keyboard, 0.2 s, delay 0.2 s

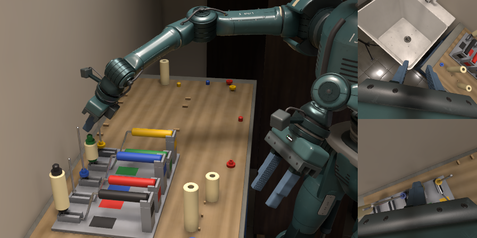R -265 648 1165, -51 84 19, 34 0 94, 0. L 145 524 690, -51 84 -19, -34 1 94, 44. Base. Camera 807, -1 48 88, 100 2 0

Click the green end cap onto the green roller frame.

R> f9
